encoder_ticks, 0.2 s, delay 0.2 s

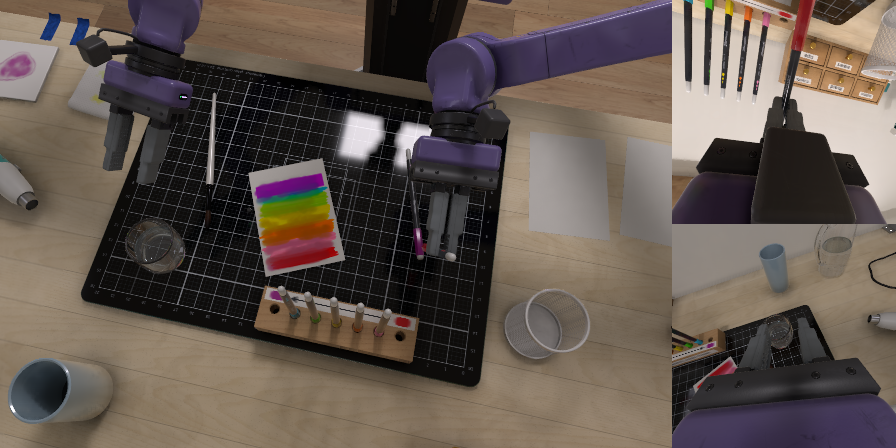R joints 161 40 13 127 -122 -46 -60, 579 -291 933, 84 -12 -53, -15 -99 0, 39. L joints 119 37 61 121 -123 -89 -45, 595 115 943, 94 7 -34, -9 99 -4, 8. Torso joints 601. Base. Camera 791 46 1499, -33 -10 -94, -24 97 -2
3883,2505,2197,3488,655,1522,1362,39,3396,2468,2745,3423,647,1039,1534,8,601,0,0,2048

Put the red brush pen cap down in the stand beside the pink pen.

3883,2506,2197,3488,654,1523,1362,39,3331,2397,2699,3318,382,1029,1627,0,601,0,0,2048
